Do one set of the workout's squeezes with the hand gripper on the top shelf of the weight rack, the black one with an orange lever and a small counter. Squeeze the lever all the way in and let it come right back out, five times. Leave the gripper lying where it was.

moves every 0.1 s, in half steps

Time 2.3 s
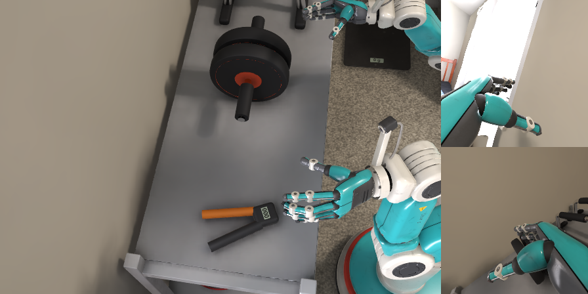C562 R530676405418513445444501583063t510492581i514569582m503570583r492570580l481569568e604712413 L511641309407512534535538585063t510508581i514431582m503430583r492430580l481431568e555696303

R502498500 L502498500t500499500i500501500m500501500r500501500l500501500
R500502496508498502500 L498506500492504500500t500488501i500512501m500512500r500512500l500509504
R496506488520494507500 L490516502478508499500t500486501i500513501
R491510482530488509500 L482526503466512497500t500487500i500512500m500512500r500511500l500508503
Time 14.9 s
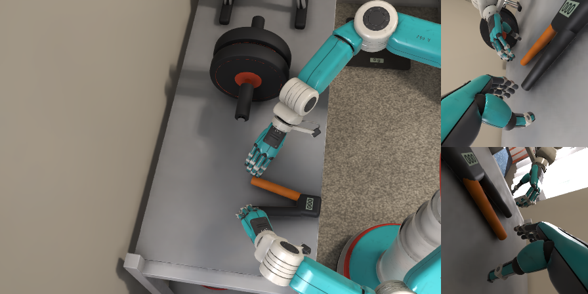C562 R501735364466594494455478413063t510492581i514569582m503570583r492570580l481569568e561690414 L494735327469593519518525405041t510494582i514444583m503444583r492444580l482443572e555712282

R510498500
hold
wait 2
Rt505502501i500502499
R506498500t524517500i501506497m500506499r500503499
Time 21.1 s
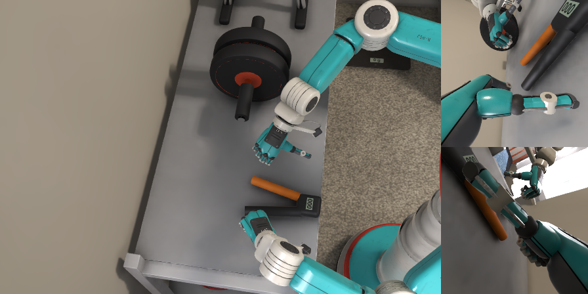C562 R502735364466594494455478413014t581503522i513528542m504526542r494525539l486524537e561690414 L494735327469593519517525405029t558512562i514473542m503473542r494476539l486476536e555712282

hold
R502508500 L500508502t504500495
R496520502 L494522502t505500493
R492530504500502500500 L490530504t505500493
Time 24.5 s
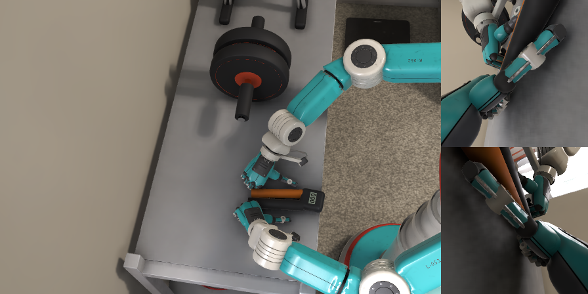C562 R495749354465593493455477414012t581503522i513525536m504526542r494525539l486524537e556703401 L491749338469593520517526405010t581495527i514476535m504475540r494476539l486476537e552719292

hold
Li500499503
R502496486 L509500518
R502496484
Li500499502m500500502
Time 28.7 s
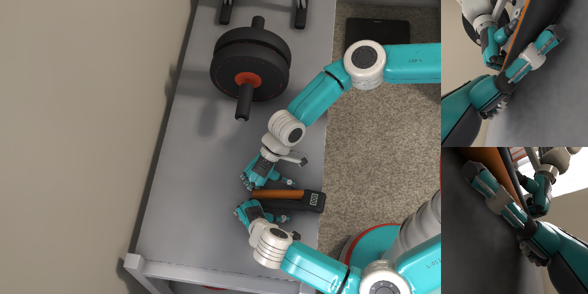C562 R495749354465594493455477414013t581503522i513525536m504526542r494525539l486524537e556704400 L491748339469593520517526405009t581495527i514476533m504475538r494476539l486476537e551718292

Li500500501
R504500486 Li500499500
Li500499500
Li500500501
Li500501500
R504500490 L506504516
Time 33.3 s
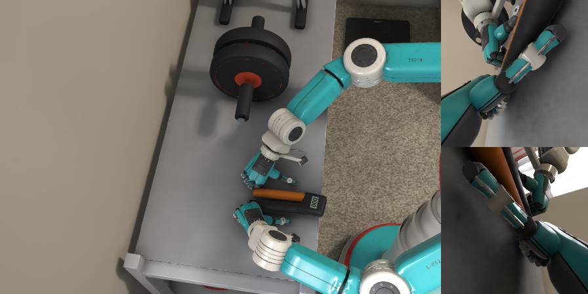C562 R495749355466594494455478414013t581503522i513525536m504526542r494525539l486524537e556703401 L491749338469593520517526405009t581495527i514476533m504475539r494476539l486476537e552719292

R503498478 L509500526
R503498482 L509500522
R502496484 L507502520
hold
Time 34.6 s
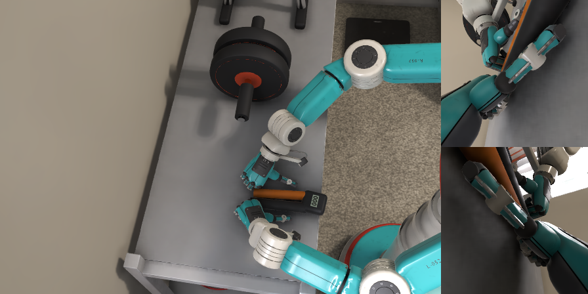C562 R495749355465593493455476414012t581503522i513525535m504526542r494525539l486524537e556703401 L491748339469593521516527405009t581495527i514476533m504475539r494476539l486476537e551719293

R513500526 L497504474
R513500528 L495504468
R511500526 L497504470
R507500518 L497504478
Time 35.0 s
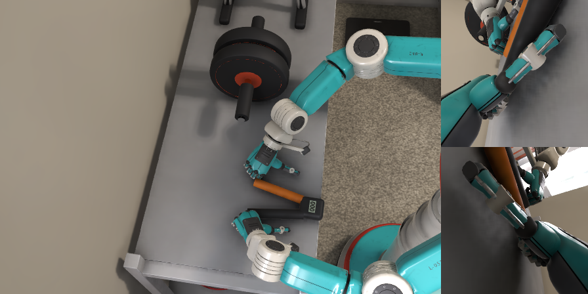C562 R497749361466594493455477414014t581503522i513527540m504526542r494525539l486524537e558703407 L490749332469593520516526405009t581495527i514476534m504475539r494476539l486476537e552718291

R506500514 L498500484
R506498504 L504496496
R506498494 L508496508
R502498484 L509498520e494494508
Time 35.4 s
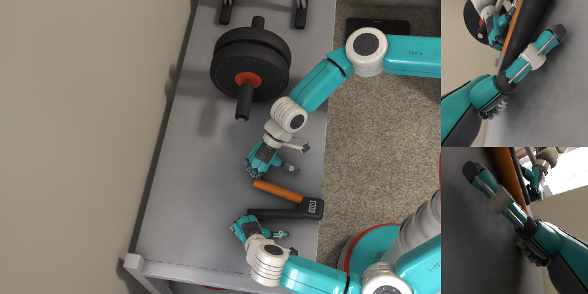C562 R497749362466594495454478414014t581503522i513528542m504526542r494525539l486524537e558702407 L490749331469593519517525405009t581495527i514476534m504475539r494476539l486476537e552718291

R501498474 L509500528
R499496470 L511498530
R499498464 L513500536
R499498466 L511500538
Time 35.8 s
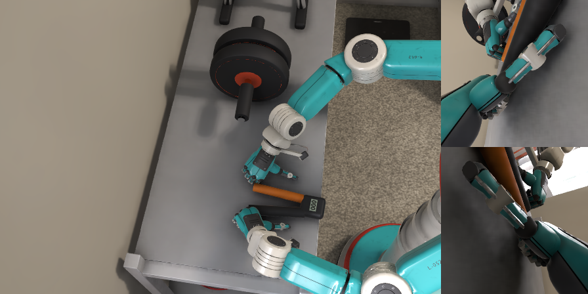C562 R495749357466594494454478414013t581503522i513526538m504526542r494525539l486524537e557703403 L491749335469593519517525405009t581495527i514476533m504475539r494476539l486476537e552718291

R501498468 L511500536
R503498472 L511500532
R503498478 L509502526
R503498482 L507502522
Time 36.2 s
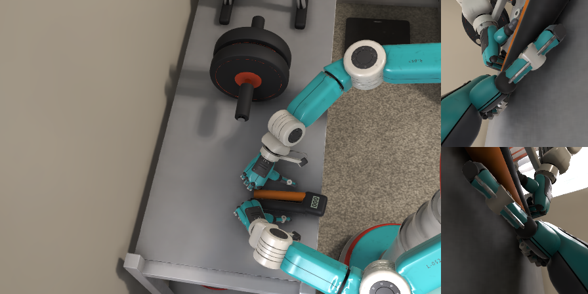C562 R495749354465594493455477414013t581503522i513525536m504526542r494525539l486524537e556704400 L491748339469593520517526405009t581495527i514476533m504475539r494476539l486476537e551718292

R504498484 L507502520
L507502520
hold
hold
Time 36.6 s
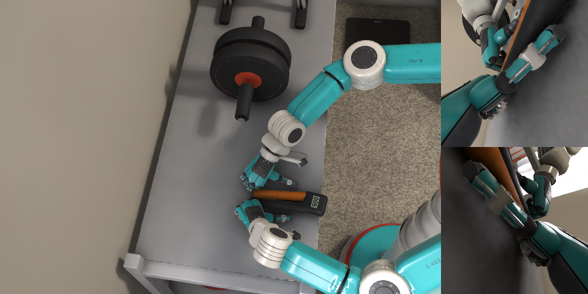C562 R495749354465593493455477414013t581503522i513525535m504526542r494525539l486524537e556704400 L492749339469593521517527405009t581495527i514476533m504475539r494476539l486476537e551718292

R504498490 L506502512
R506498498 L504502504
R510498512 L500502488
R511498524 L497502476
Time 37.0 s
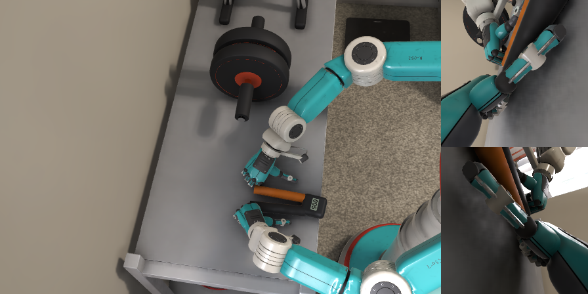C562 R495749357465594493455477414013t581503522i513525536m504526542r494525539l486524537e557704402 L491749336469593521516527405009t581495527i514476533m504475539r494476539l486476537e552718292

R513498528 L497502472
R511500528 L497502474
R509500522 L497502478
R509498522 L497498478
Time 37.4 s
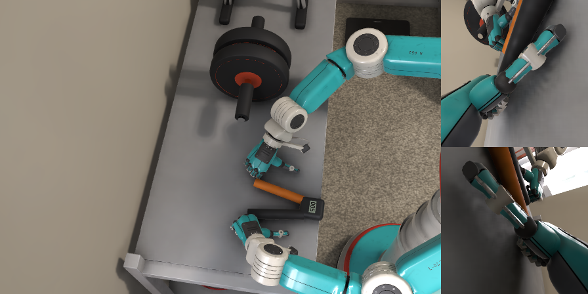C562 R497749363466594494455478414014t581503522i513528542m504526542r494525539l486524537e559703407 L489749330469593519517525405009t581495527i514476534m504475539r494476539l486476537e552717291

R509490518e502490510 L501492482
R510484512 L504484488
R514472504 L510472494
R520462503 L516464496
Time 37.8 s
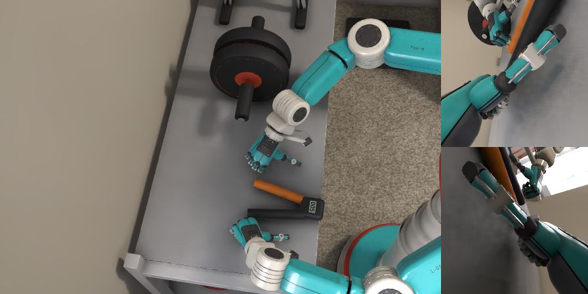C562 R498745365466594495454479414014t581503522i513528542m504526542r494525539l486524537e559700410 L490745328469593519517525405009t581495527i514476534m504475539r494476539l486476537e552716289

R532458513500502506500 L518468503496504508500
R541458525500502512500 L518478511492506516500
R553454536498500516500e534452553 L517482519489508522500
R563448540496500516500e552476568 L519480521487510526500
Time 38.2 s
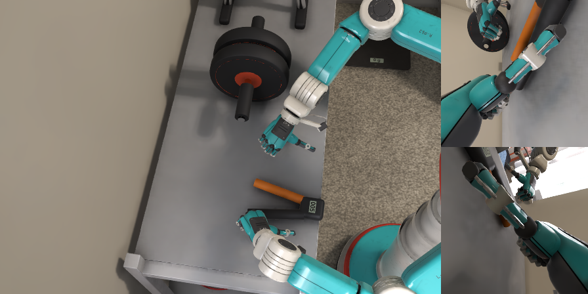C562 R506735371457590494456474414014t581503522i513528542m504526542r494525539l486524537e564689419 L492740330458590515509520403009t581495527i514476534m504475539r494476539l486476537e554715285

R569444546495500518500e568494574 L521478521487512528500
R569442550495500520500 L521478523487512530500
R567442552495498522500 L521478523485512530500
R564444554495498522500 L519480521485512530500
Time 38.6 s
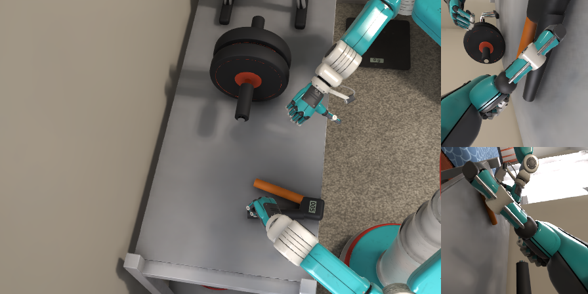C562 R519723382444583491461464415014t581503522i513528542m504526542r494525539l486524537e581688434 L496736334441580510497511401009t581495527i514476534m504475539r494476539l486476537e556714281

R559450552495498518500 L517482519487512528500
R551454545496498516500e575496526 L518482517487510524500e498492496
R539462537496500514500 L516486514489508520500
R531472529498500510500 L512488510494506516500
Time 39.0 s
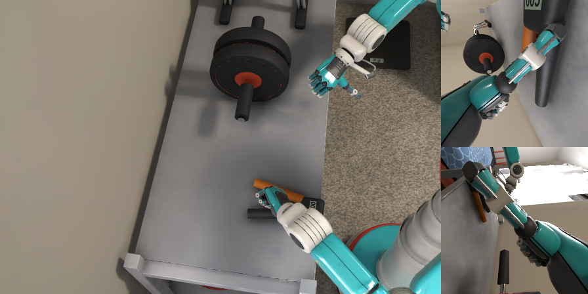C562 R529714391436575488466457416014t581503522i513528542m504526542r494525539l486524537e599687441 L499732338429570508489501401009t581495527i514476534m504475539r494476539l486476537e557713280

R518484515 L506494506496504510500
R508494502500498502500
L502498498
hold
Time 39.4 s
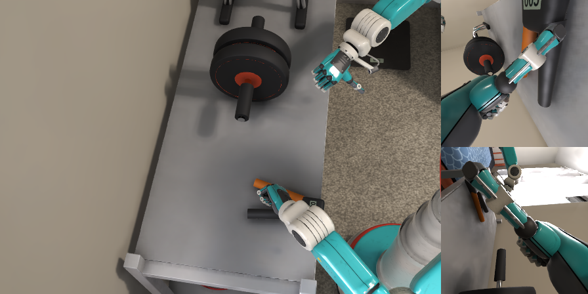C562 R530712393434574487467457416014t581503522i513528542m504526542r494525539l486524537e602689442 L499732338427568508488499401009t581495527i514476534m504475539r494476539l486476537e557713280

hold
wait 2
R500498496 L502500498
hold
hold
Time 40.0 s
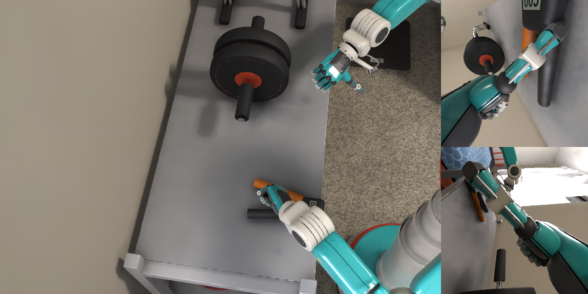C562 R530712392435574487467457416014t581503522i513528542m504526542r494525539l486524537e602689441 L499732338427568508488499401009t581495527i514476534m504475539r494476539l486476537e557713280

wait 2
Rt498496510i500496508m500499503
Rt487489531i500500527m500500516r500498509l501498504
Rt470486544i501519539m499517534r499506530l501499518
Rt451489544i502541531m499539536r498531541l498515532
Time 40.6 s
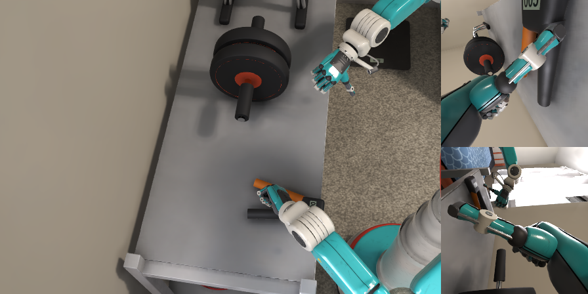C562 R530712392434574487467457416023t570494551i513527569m504526559r494522550l487522543e602689441 L499732338427568508488499401009t581495527i514476534m504475539r494476539l486476537e557713280

Rt442498531i502541514m499538524r498542532l493538529
Ri499526501m500526507r499536513l496545513
Rt476504505i499511498m500514500l500530500
Rt492502501i499503499r500510498l501513496
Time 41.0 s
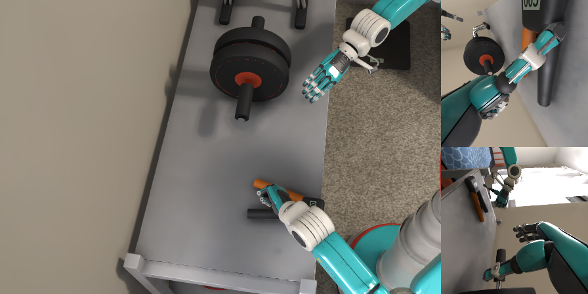C562 R530712392435574487467457416063t513491581i514569582m503565583r492564582l481564570e602689441 L499732338427568508488499401009t581495527i514476534m504475539r494476539l486476537e557713280

Rt497501500l501505497 Li500500501
Lt497504509i500505508m500501502r500500501
Lt486511528i500503530m500500517r500502509l501501503
Rr500501500 Lt470514541i500480547m499484538r499493530l500501517
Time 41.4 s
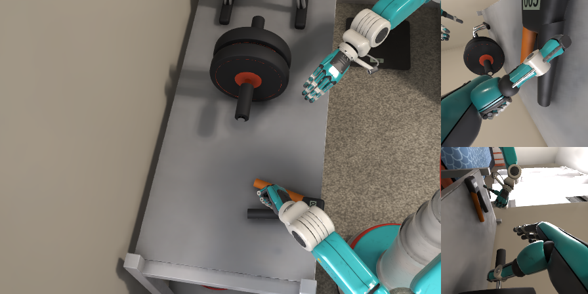C562 R530712392434574487467457416063t510492581i514568583m503570583r492570580l482567569e602689441 L499732338427568508488499401010t577499538i514482544m504477543r494477541l486476537e557713280

Lt452511541i500450539m499465540r498469540l498486532
Lt443503528m499459526r498457532l494462530
Lr499464513l496457515
Li500489498m500482501r500482501l500470500
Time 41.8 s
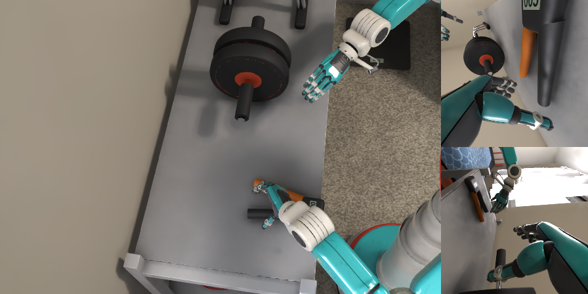C562 R530712392435574487467457416063t510492581i514568583m503570583r492570580l482567568e602689441 L499732338427568508488499401063t519510581i514435583m503439583r492440582l481445573e557713280

Lt492498501m500491500r500490498l500487495
L504500498t497494501i500504500m500507500r500503499l501504501
L508506494t498488501i500513501r500510499l500504502
L512512490t499486500i500513500m500511499l500505502
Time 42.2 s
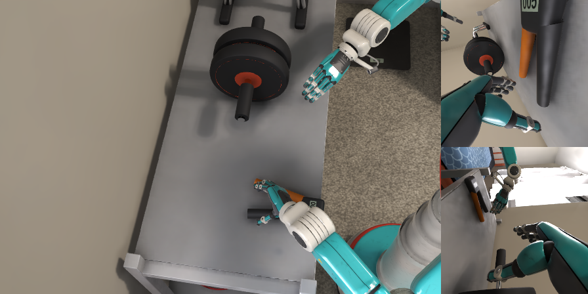C562 R530712393435574487467457416063t510492581i514568583m503570583r492570580l482568568e602689441 L499732337427568508488499401055t510503582i514437583m503439583r492438580l482440572e557713279

L510516490t499489500i500509500m500505500r500504500l500504500
L506518496t500496500m500504500r500504500
L502520498t500496500m500502500
L502522500t501489499i500505500m500504500
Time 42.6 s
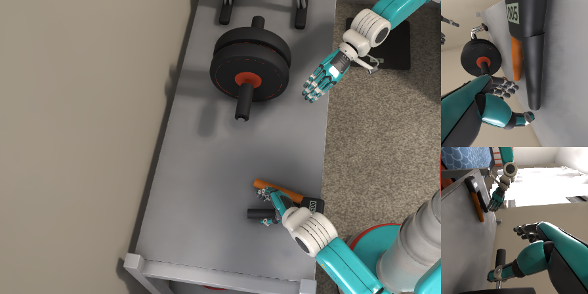C562 R530712392434574487467457416063t510492581i514568583m503570583r492570580l482568568e602689441 L500736336427568508488500401038t510493582i514446583m503445583r492445580l482445572e559715278

L502522500t500495500i500502500m500501500
L504520500t500502500i500499500
L504516500i500498500
L502512498
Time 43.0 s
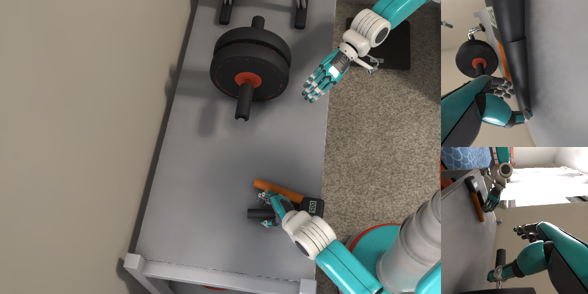C562 R530712392435574487467457416063t510492581i514568583m503570583r492570580l482568568e602689441 L500741336427568508488499401034t510490582i514447583m503446583r492446580l482444572e559716278

L502508498
hold
hold
hold
Lt500495500i500505500m500505500r500505500l500506500
